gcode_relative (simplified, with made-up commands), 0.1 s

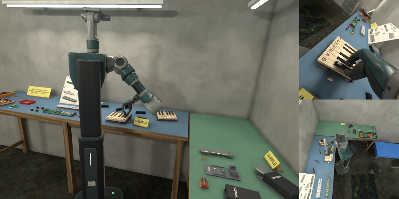R 288 -215 61, 1 5 -100, 34 94 5, 14, tips 15 32 125, 24 61 125, 6 61 125, -10 41 61, -22 40 55. Base. Camera -1089 -217 590, 95 -13 -28, -12 -99 5

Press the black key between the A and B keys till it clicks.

G91 G1 X-0.2 Y-0.1 Z3.9 A-0.6 B0.0 C0.2 S13.7
